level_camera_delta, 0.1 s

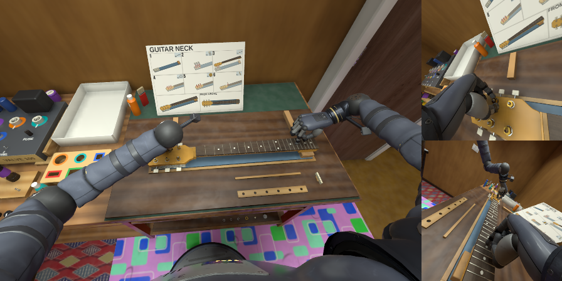R 326 562 403, -32 94 -12, -94 -33 -6, 0, tips 21 44 80, 18 41 121, 6 43 75, -10 40 66, -22 39 60. L -166 569 383, 1 100 1, 66 0 -75, 4, tips 15 -33 124, 16 -60 126, 7 -44 74, -10 -40 66, -21 -39 60. Base. Head -9 54. Camera 1493, 0 81 59, 100 0 0

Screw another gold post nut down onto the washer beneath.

R500504500500500500501t500500500i498500500m500500500r500500500l499500500 L500501500499504501496t500495499i500506498m500500500r500500499l500500499 B500500500
